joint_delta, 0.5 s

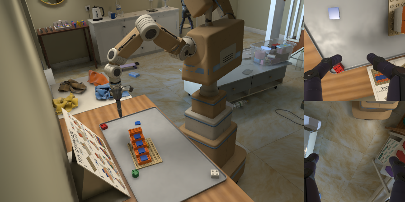R joints 151 21 -116 98 -84 53 67, 349 -213 352, 0 0 -100, 0 100 0, 126, tips 0 -74 146, 0 74 147. L joints 8 132 -60 101 -33 33 56, 140 663 140, 0 0 -100, -80 60 0, 45, tips 0 31 146, 0 -31 147. Torso joints 433. Base. Camera -774 1295 814, 63 -60 -50, -72 -69 -8

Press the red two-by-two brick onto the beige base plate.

R500499500499500500499500i500500500 L480476527474489500526493t500496499i500507498 B500500500
